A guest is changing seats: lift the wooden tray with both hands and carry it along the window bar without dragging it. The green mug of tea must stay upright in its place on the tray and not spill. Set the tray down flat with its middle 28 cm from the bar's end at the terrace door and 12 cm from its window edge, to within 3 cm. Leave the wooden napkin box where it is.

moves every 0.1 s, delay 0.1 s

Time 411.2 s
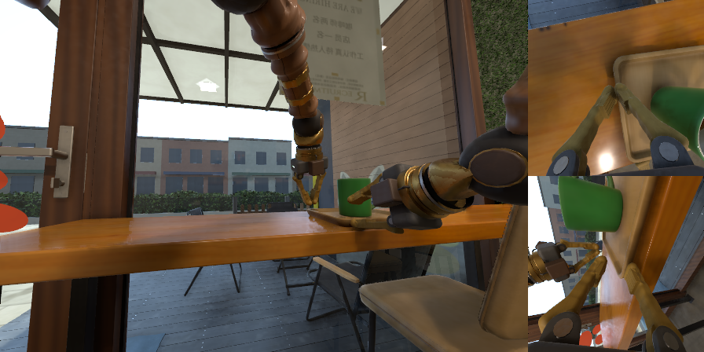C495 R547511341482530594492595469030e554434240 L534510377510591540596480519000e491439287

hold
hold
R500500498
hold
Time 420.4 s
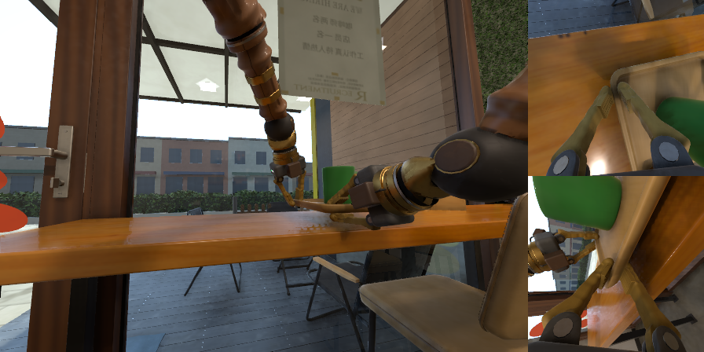C495 R534511343468530590511595472010e570440240 L519509379522587544592466521008e478428287

R445497484503485499500 L428499478500486501500
R444497484503485499500 L427499477500486501500
R444497485503484499500 L427499477499486501500
R443496486503484499500 L427499478499486500500
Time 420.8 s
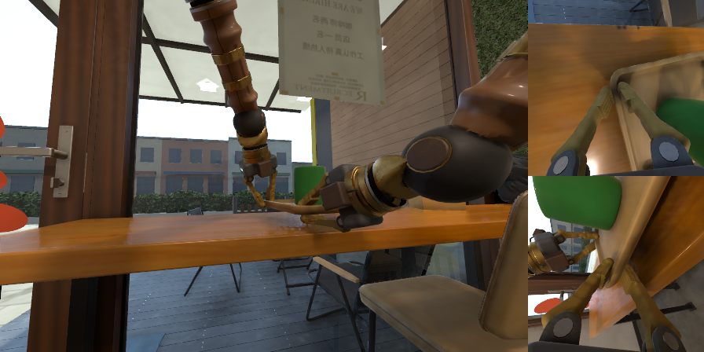C495 R517511339455530584515595474010e568441242 L497509372515587547588466535008e469421280

R443496488503484499500e502523516 L427499479499486500500
R443497488503484499500e503527518 L428499479499486501500
R443497489503484499500 L428499479499486501500
R443497490503484500500 L429499480500486501500
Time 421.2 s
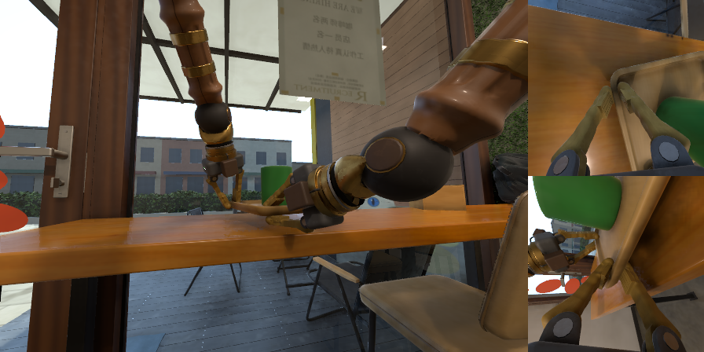C495 R500511337442530576520595477010e565445246 L475510366507587548581467548008e461416275

R443496492503484500500 L429499481500486501500
R442496492503484500500 L429499482500486500500
R441496492503484501500e507550524 L430499483500486500500
R440496492503483501500e510562526 L431498483500486501500
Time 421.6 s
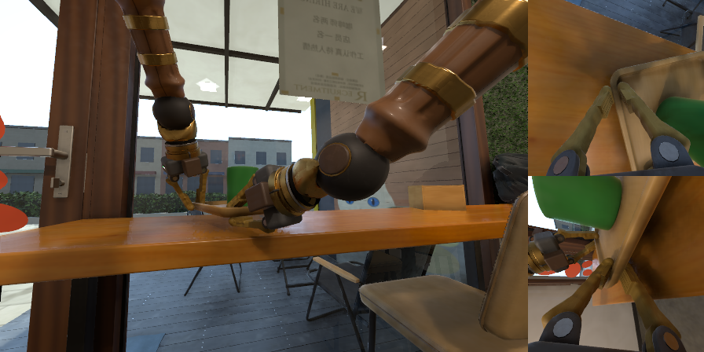C495 R482511336431531565523595480010e561451251 L453510361500587549572466560008e453413272

R440496492503483501500e513576527 L433498484500486501500
R443495493504484501500e514592527 L436498485500486501500
R450495496504486501500e510603524 L441499486500486500500
R457493498504489501500e503601519 L448499488500488500500
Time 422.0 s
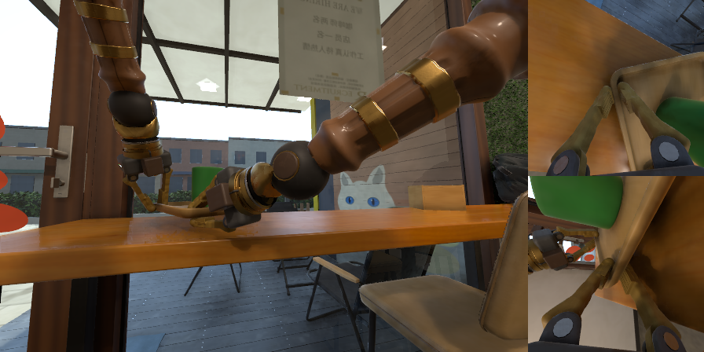C495 R465511336421531553527595484009e561468258 L433509357493587548563467570008e445412270

R467495497502491502500 L459500490499490501500
R476497496500493504500 L470500492499493502500
R484499496497496506500 L481501495497496504500
R492501495495498508500 L490502498494498506500
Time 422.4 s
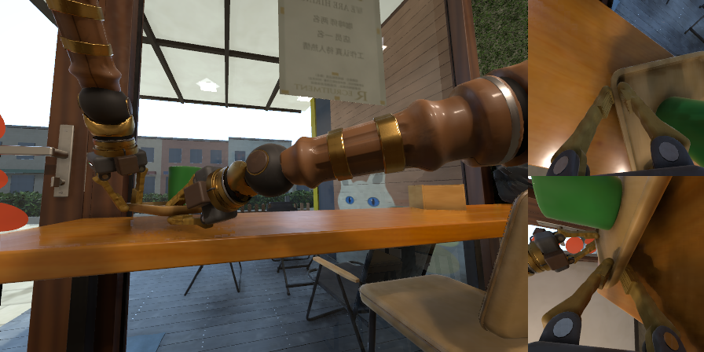C495 R457511337416530546526595484009e559487262 L422510355488588545556468577008e444412270

R496501495494499508500 L496501500493500507500
R499499495495499507500 L498500500493500506500
R499497495497499506500 L499499500495500505500
R499496495499499504518 L498498500496500503500
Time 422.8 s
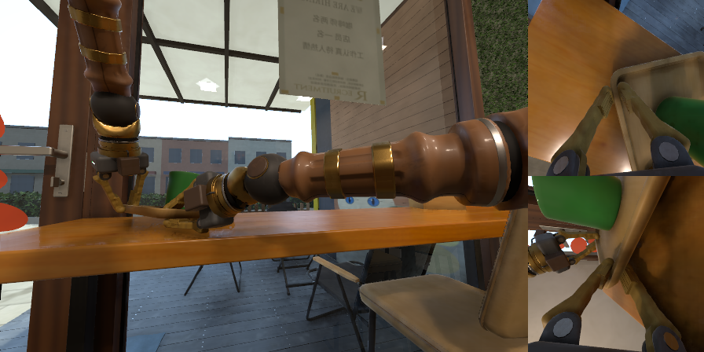C495 R456512337414528543519595476009e558494262 L422510355482591538557478579008e451413274

R499497495
L498499499
hold
hold
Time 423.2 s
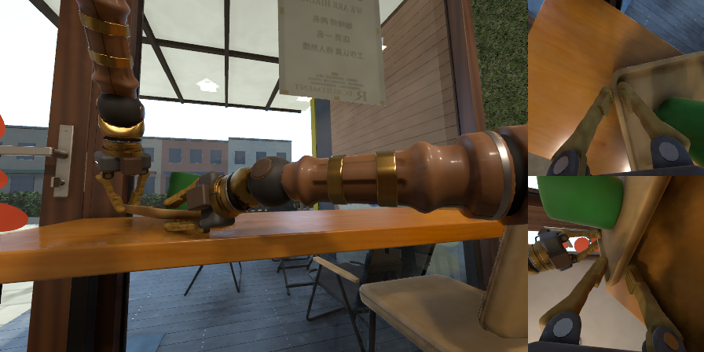C495 R456512337413526542517596476027e559496262 L422510355481591537557480579008e452414275

R499499495
R502498494
R508498490
R517498487
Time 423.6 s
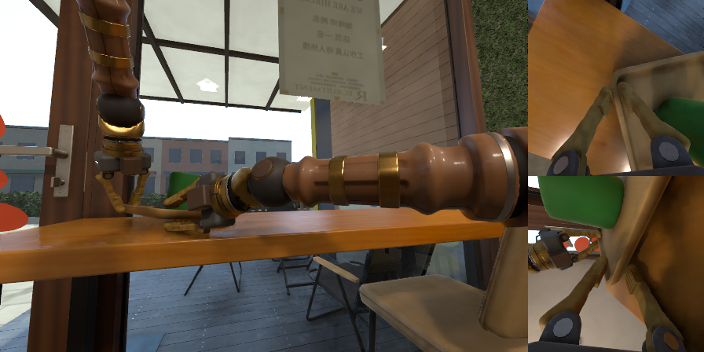C495 R457511337413526542517596476027e560496261 L422510355481591537557480579008e452414275

R526497483 L499500498501500501500
R533495481 L499502498502500500500
R535490481 L498506497504500498500
R534484482 L498510497506501496500
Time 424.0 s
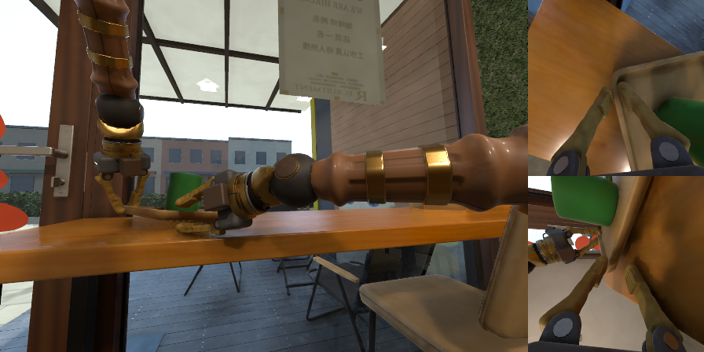C495 R467511332413526542517596476027e571494258 L422511355482591538557478579008e451414275

R530479485e529499487 L498512497507501496500
R524477487e523498489 L498513497507501496500
R518478491e514501493 L498510497506500497500
R512482493e509508495 L498507498504500498500
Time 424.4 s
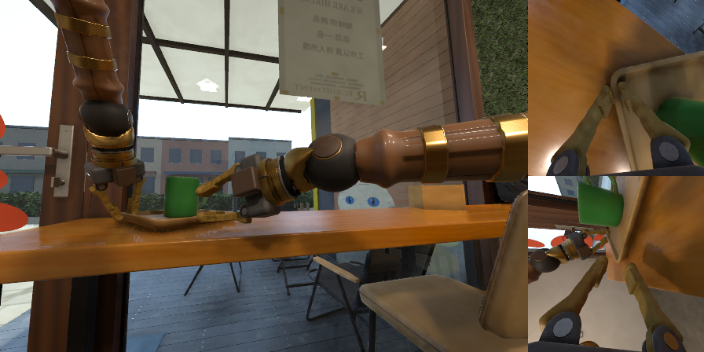C495 R476505328413526542517596476027e580489254 L421516355487588545556469577008e442413275

R506487495e505510497 L499503498
R503493496e501515499
Re498515501
hold
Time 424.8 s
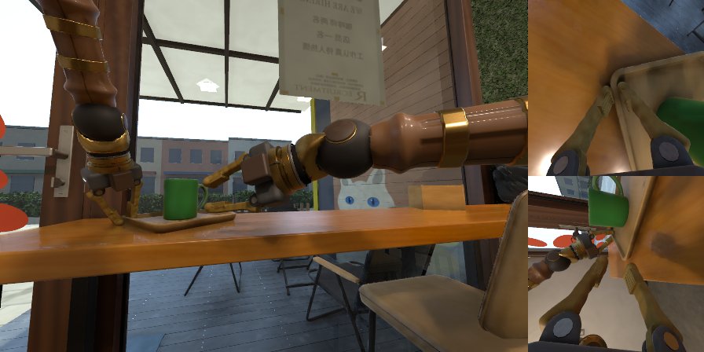C495 R478502328413526542517596476027e581489253 L421517355488588547555467576008e440413275

hold
R498499498500501500500
hold
hold
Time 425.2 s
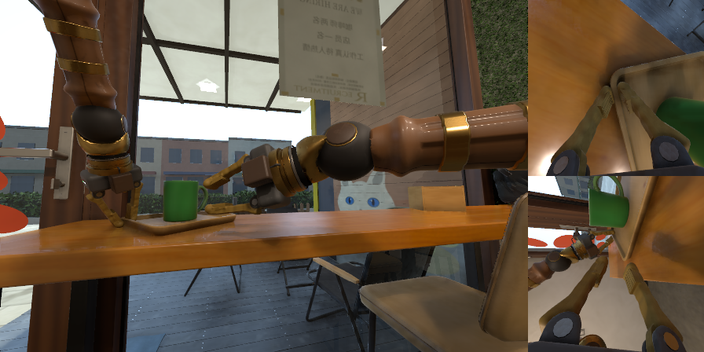C495 R478503328413526542517596476027e581489253 L421518355488588547555467576008e439413276

hold
hold
hold
hold
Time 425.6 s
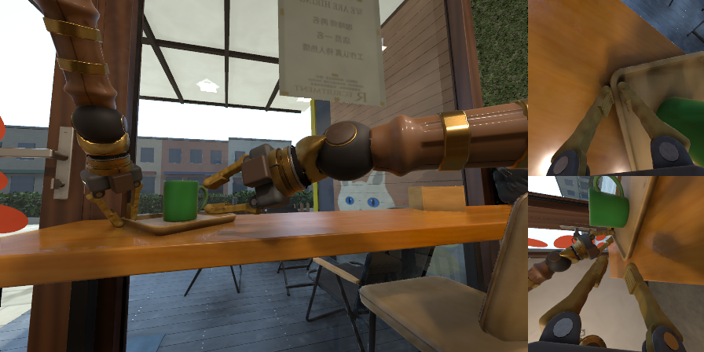C495 R478503328413526542517596476027e581489253 L421518355488588547555467576008e439413276

R499499498
hold
hold
L499501498500500500515
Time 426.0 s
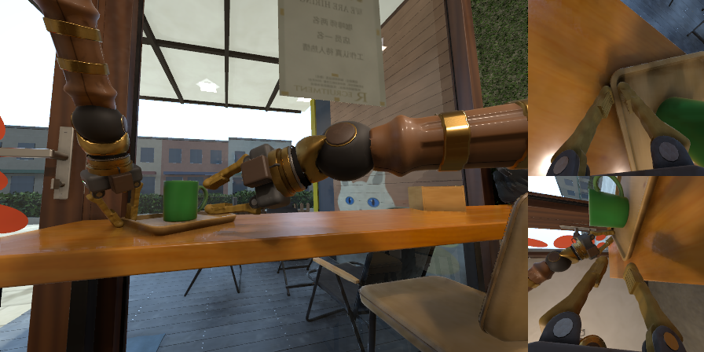C495 R478503328413526542517596476027e581489253 L421518355488588547555467576008e439413276

R499498498
hold
hold
L496502494
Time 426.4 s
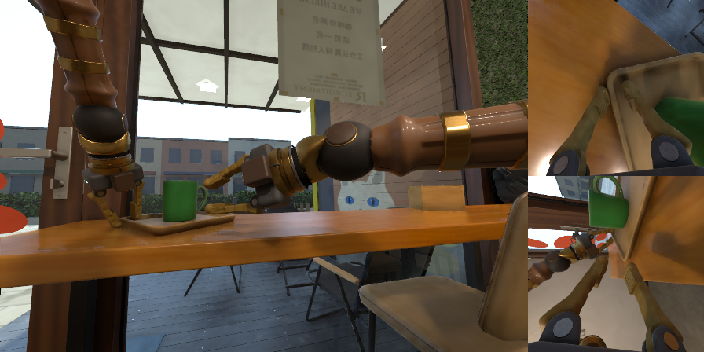C495 R478503328413526542517596476027e581489253 L422517355488587548555466576021e439413275

L496497492
L497489489
L500475485
L502461482e533496477
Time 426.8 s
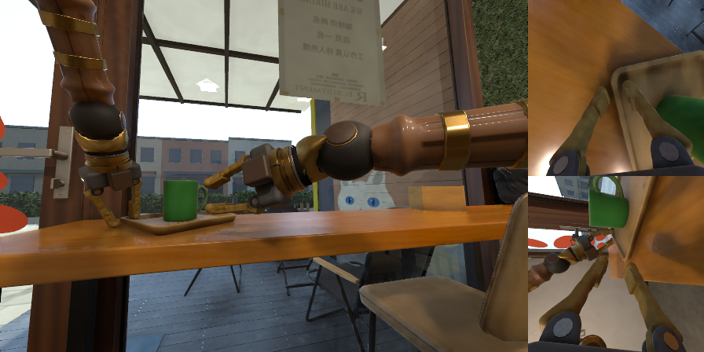C495 R478503328413526542517596476027e582489253 L422514353488588547555467576023e441412272

L503453479e546498472
L503452477e554501473
L504457481e551504481
L504463486e540505488
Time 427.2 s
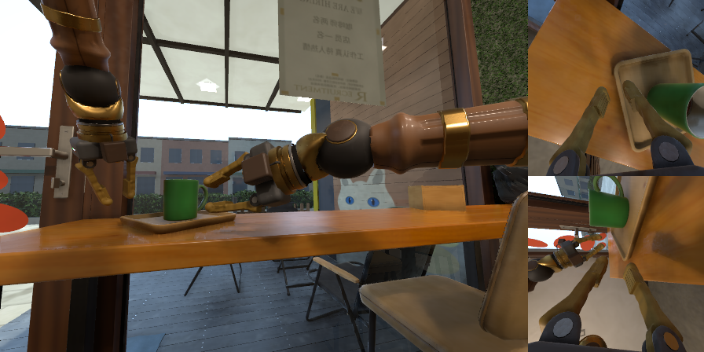C495 R478502328413526542517596476027e581489253 L423501346487588546555468577023e453410260

L502474491e527504497
hold
hold
hold
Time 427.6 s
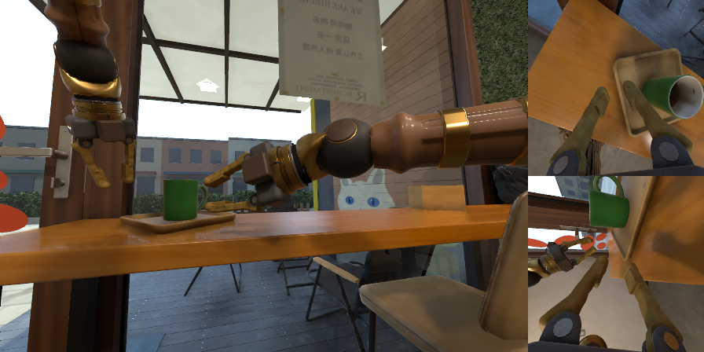C495 R478502328413526542517596476027e581489253 L424496344487588546556468577023e458411256

L499496499
hold
hold
hold
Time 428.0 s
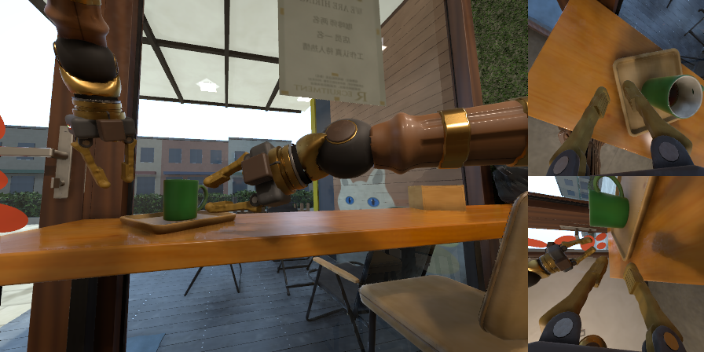C495 R478502328413526542517596476027e581489253 L424495344487588546556468577023e458411256

L499495498
L498494498
L497493498
hold
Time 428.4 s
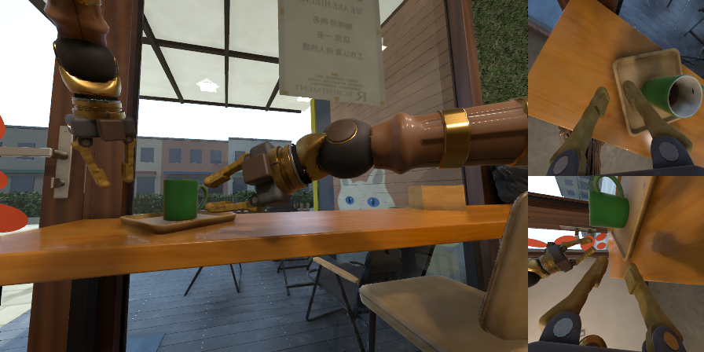C495 R478502328413526542517596476027e581489253 L423495344487588546556468577023e458411256

hold
hold
hold
hold
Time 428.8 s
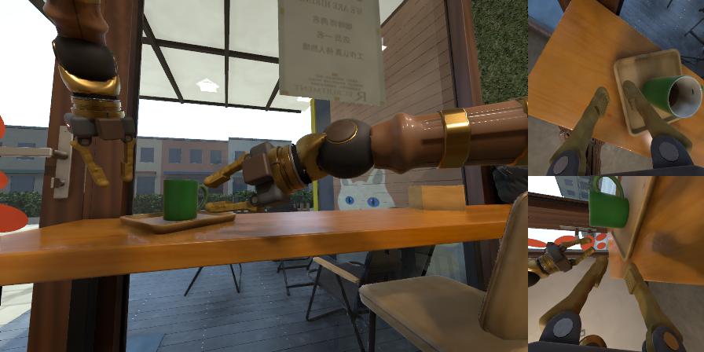C495 R478502328413526542517596476027e581489253 L423495344487588546556468577023e458411256

hold
hold
hold
hold
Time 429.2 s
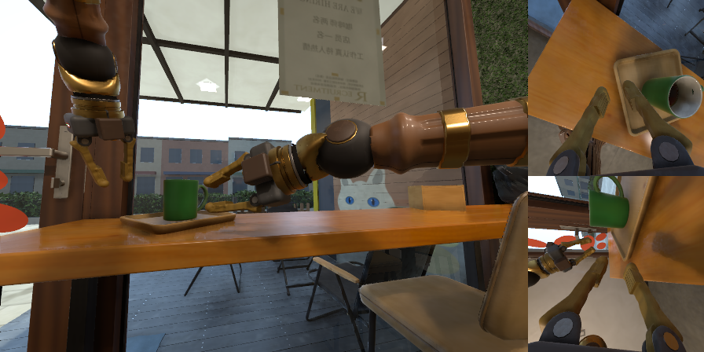C495 R478502328413526542517596476027e581489253 L423495344487588546556468577023e458411256

hold
hold
hold
hold
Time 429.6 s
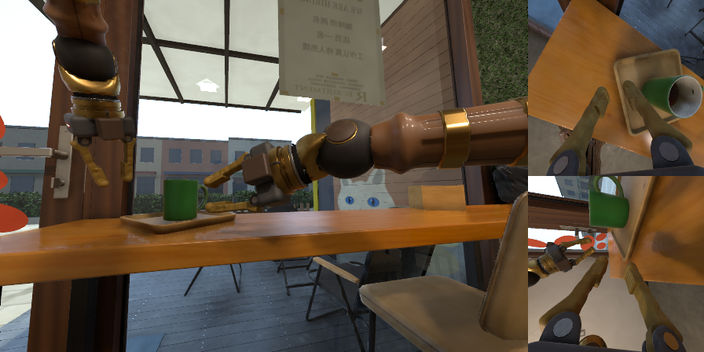C495 R478502328413526542517596476027e581489253 L423495344487588546556468577023e458411256

hold
hold
hold
hold
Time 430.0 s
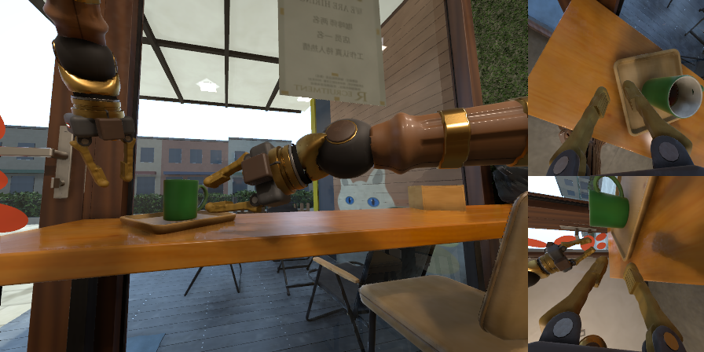C495 R478502328413526542517596476027e581489253 L423495344487588546556468577023e458411256

done
